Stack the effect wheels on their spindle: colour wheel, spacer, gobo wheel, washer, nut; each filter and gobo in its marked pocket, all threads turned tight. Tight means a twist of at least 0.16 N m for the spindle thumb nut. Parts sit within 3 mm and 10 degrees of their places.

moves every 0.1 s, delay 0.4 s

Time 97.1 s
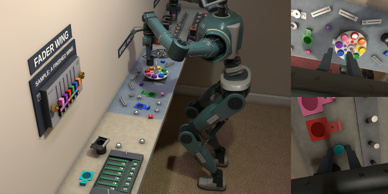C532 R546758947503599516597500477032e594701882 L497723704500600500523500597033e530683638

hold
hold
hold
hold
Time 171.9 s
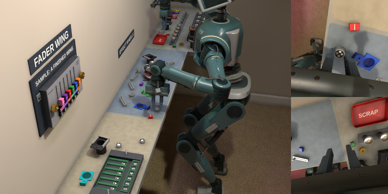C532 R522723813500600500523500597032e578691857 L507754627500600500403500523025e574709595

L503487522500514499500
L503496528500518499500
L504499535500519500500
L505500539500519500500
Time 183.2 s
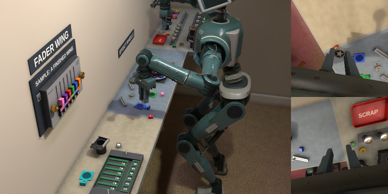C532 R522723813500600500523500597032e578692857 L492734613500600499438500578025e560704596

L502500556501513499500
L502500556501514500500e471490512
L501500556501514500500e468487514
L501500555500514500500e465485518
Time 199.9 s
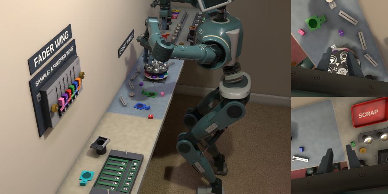C532 R522723813500600500523500597032e578692857 L492730695490599489449504586036e515683626

L478501465503519496500
L482504470503518497500
L486510476502515497500
L489524483501509498500
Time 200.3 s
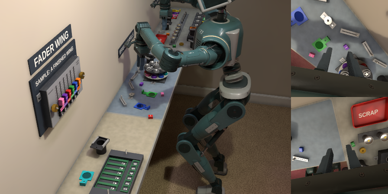C532 R522723813500600500523500597032e578692857 L482730679495600496473503596036e522689616

L491535486e504510495
L494534491e504506496
L498524497e501503499
L500511501e500502500
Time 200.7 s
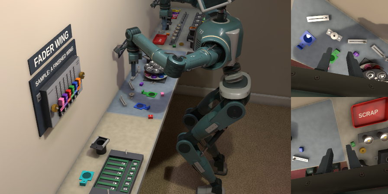C532 R522723813500600500523500597032e578692857 L475733667500600500496500600036e526693613

L501504501e500501500
L500500500e500500500
Le500500500
hold
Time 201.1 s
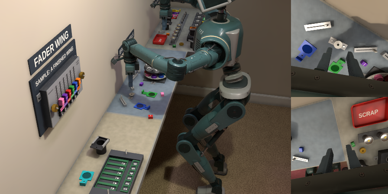C532 R522723813500600500523500597032e578692857 L473744664500600500497500600036e527695612

hold
L501509498
L502519496
L502527496
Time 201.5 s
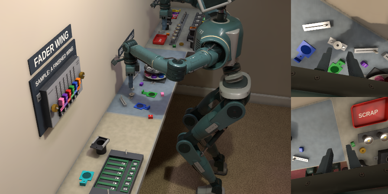C532 R522723813500600500523500597032e578692857 L473745664500600500497500600036e527695612

L501528498
L501523500
L500515500
L500507500
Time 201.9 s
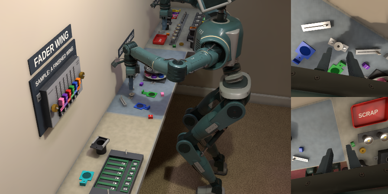C532 R522723813500600500523500597032e578692857 L474750663500600500497500600036e528697611

hold
hold
L500500500500500500481
hold
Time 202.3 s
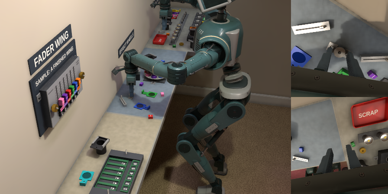C532 R522723813500600500523500597032e578692857 L474759663500600500497500600036e528699610

hold
hold
hold
hold
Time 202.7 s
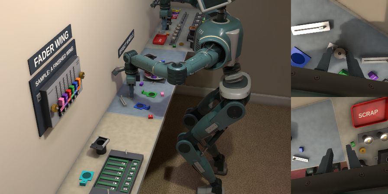C532 R522723813500600500523500597032e578692857 L474759663500600500497500600034e528699610

L500492500
L500482500
L500468500
L500458500
L501451502
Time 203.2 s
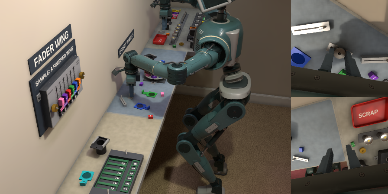C532 R522723813500600500523500597032e578692857 L474758663500600500497500600027e528699610

L504450505
L510458516499502499500e493483508
L517470528499505499500e491484510
L523483538499506500500e489487512
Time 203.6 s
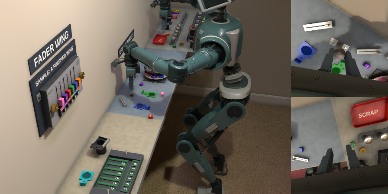C532 R522723813500600500523500597032e578692857 L474742663499600500497500600027e528695611

L526494542500506500500e487491514
L527500544500506500500e485492516
L528501545501506499500e483491520
L528501545501506499500
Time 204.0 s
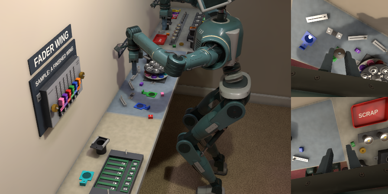C532 R522723813500600500523500597032e578692857 L480728673500600499502501600027e524689615

L527500545500506500500
L527501544500506500500
L527501544500506500500
L525503541500506500500e484487532
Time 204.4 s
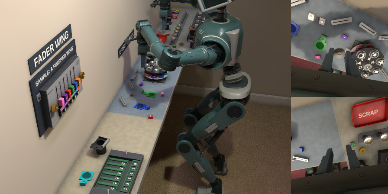C532 R522723813500600500523500597032e578692857 L492728692500600500511500599027e517685623

L522505536501506500500
L514509523
L506513511
L501510503
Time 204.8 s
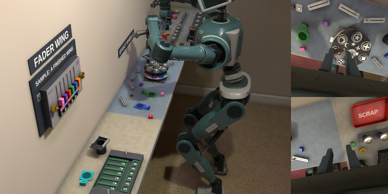C532 R522723813500600500523500597032e578692857 L502728708500600499518501598027e511682633

hold
hold
L500504498
L499509497
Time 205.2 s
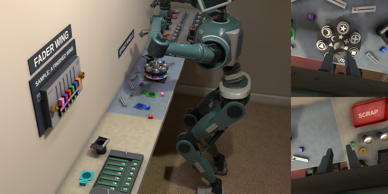C532 R522723813500600500523500597032e578692857 L507733717500600500523500597027e507680642

L499514498
L500516499500501499500
L500514500
L500510500
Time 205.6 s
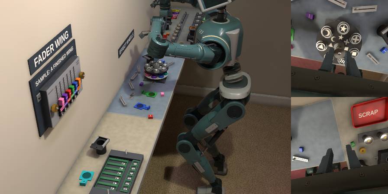C532 R522723813500600500523500597032e578692857 L507734716500600500522500597027e507681641

hold
hold
L500500500
hold
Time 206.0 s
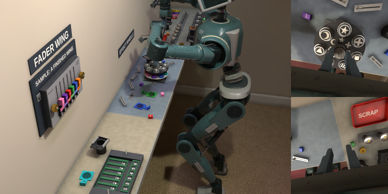C532 R522723813500600500523500597032e578692857 L507740716500600500523500597027e506684641

R501500501500500500504 L500500500500500500510
R507500504 L500500500500500500509
R515500508 L500498500
R527500515 L500491500
R536499521 L500482500
R543499524 L500469497
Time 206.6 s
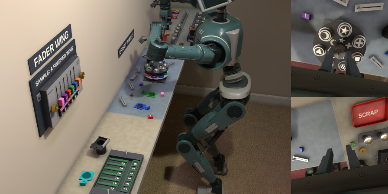C532 R523723813500600500523500597036e579692857 L507740716500600500523500597035e506685641

R544501524 L498462491e509483494
R541511523 L493471476500499500500
R536522520 L488485460500498500500
R523533513 L486495451
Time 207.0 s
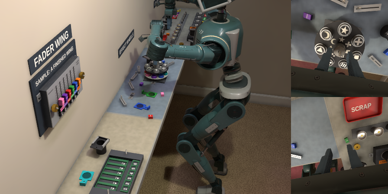C532 R532723818500600500523500597036e589694860 L507737716500600500523500597036e506683641

R511538506 L486497449499498500500
R503533502500500500500 L485498450e527512463
R501523500 L485498450500498500500e529512466
R500511500 L486498449e529513470
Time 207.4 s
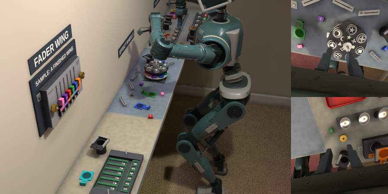C532 R551729828500600500523500597036e615701860 L503725704500600501522499598036e514682628

L486498450
R500500500 L486498453499499500500
L487498457499498500500
L490499467
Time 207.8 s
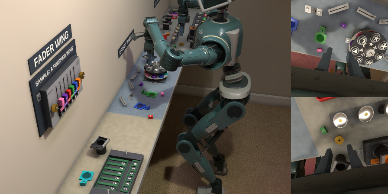C532 R552741829500600500523500597036e619703859 L498724686500600500520500598036e523686617

L493499478500499501500
L497499489
hold
hold
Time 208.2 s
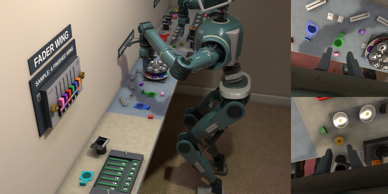C532 R552742829500600500523500597036e619703859 L492723664501600500517500598036e534693606

hold
hold
hold
L500500501
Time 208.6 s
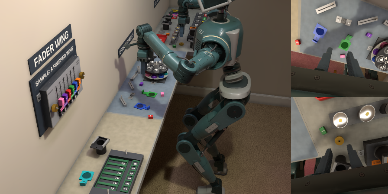C532 R552742829500600500523500597036e619703859 L491723660500600500517500599036e536693605

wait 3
R500506500
R500514500
R500524500
R500530500
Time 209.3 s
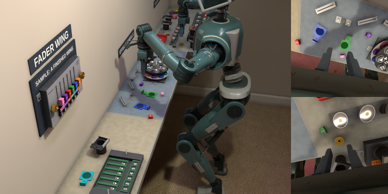C532 R552742829500600500523500597036e619703859 L491723660500600500517500599036e536693606

R500528500
R501521499
R500515499
R500511500
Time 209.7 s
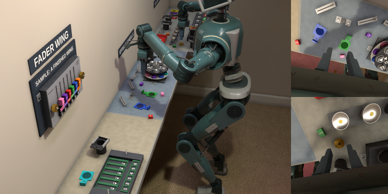C532 R552749829500600500523500597036e620703859 L491723660500600500517500599036e536693606

R500506501
hold
hold
R500500499500500500483
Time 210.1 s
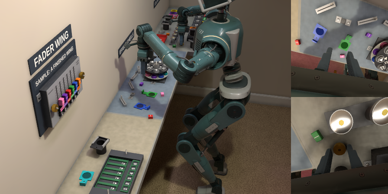C532 R552758829500600500523500597036e621703858 L491723660500600500517500599036e536693606

hold
R500500500
hold
hold
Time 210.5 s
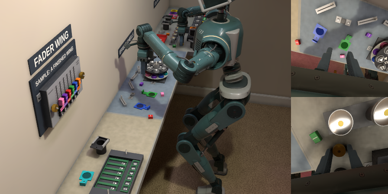C532 R552758829500600500523500597031e621703858 L491723660500600500517500599036e536693606

hold
R500491500
R500480500
R499466500
R499456500
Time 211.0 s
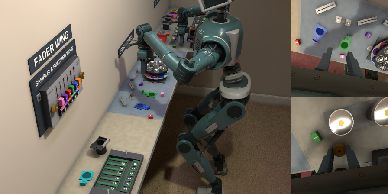C532 R552758829500600500523500597029e621703858 L491723660500600500517500599036e536693606

R498450499
R497450495
R493458484500496499500
R489470472500492499500
